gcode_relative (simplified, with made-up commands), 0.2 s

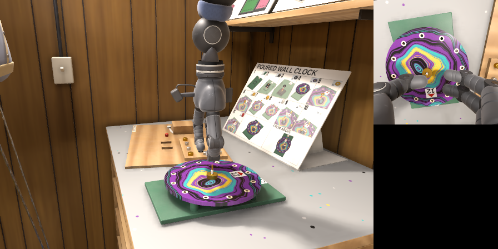R 621 -218 91, 1 1 -100, 19 98 1, 28, tips 0 -26 158, 15 24 160, -15 24 160. Camera 384 -804 337, 29 92 -27, 95 -30 0

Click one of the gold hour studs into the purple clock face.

G91 G1 X5.7 Y41.9 Z7.4 A0.2 B-0.1 C3.4 S27.4
